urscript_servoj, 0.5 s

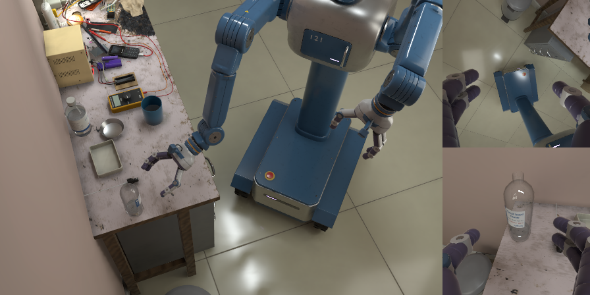R joints 116 0 89 44 43 70, 742 -335 134, 76 -47 -45, -52 -85 0, 94, tips 0 -56 146, 12 55 147, -12 55 147. L joints 162 2 80 13 -79 75, 557 180 453, 6 -25 -97, -22 -95 23, 95, tips 0 57 146, 12 -56 147, -12 -56 147. Torso joints 701. Camera 1338 167 1507, -49 -22 -84, -43 90 1
servoj([2.0275, -0.0006, 1.5533, 0.7664, 0.7425, 1.2234]) # right
rq_move(64) # right
set_thumb([0.000, -0.056, 0.146]) # right
set_index([0.012, 0.055, 0.147]) # right
set_middle([-0.012, 0.055, 0.147]) # right
servoj([2.8298, 0.0331, 1.3882, 0.2238, -1.3717, 1.3057]) # left
rq_move(63) # left
set_thumb([0.000, 0.057, 0.146]) # left
set_index([0.012, -0.056, 0.147]) # left
set_middle([-0.012, -0.056, 0.147]) # left
set_torso([0.701])

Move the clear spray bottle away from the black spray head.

servoj([1.9398, 0.0582, 1.4441, 0.6726, 0.7351, 1.2335]) # right
rq_move(72) # right
set_thumb([0.000, -0.055, 0.146]) # right
set_index([0.012, 0.053, 0.147]) # right
set_middle([-0.012, 0.053, 0.147]) # right
servoj([2.7884, 0.0803, 1.6365, 0.5330, -1.0735, 0.8391]) # left
rq_move(73) # left
set_thumb([0.000, 0.054, 0.145]) # left
set_index([0.012, -0.053, 0.146]) # left
set_middle([-0.012, -0.053, 0.146]) # left
